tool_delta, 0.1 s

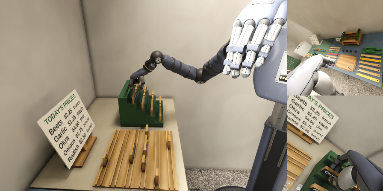R -52 397 958, -6 100 1, -99 -6 11, 20, tips 15 29 125, 24 64 126, 6 64 126, -10 41 61, -21 40 55. L 202 97 362, 0 100 0, 72 0 69, 96, tips 15 12 123, 21 -106 124, 4 -106 125, -13 -107 122, -28 -104 102. Base. Camera 633, -1 41 91, 100 3 0

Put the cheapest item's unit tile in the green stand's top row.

R545474518502501499503t501499500i500501500m500501500r500500502l500500501 L500500500
